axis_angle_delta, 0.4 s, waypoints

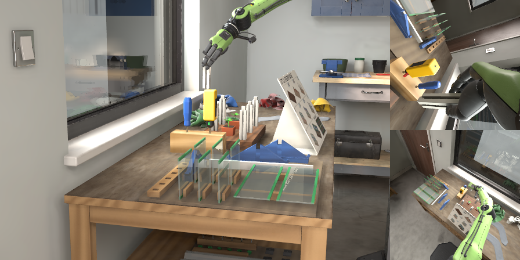R 286 -842 307, 0 -59 -81, 100 -3 2, 20, tips 16 28 125, 24 63 126, 6 64 126, -10 42 58. Base. Camera 2217 -407 451, -95 -24 -19, -24 97 0

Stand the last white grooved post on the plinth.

position: 0.0 0.0 -5.0; rotation: 0.96 -0.05 0.26 0.1; gripper: 0.6; thumb: 0.0 0.7 -0.1; index: -0.1 -0.5 -0.1; middle: 0.0 -0.2 -0.1; ring: 0.0 -0.1 0.1
base: 0.0 0.0 0.1
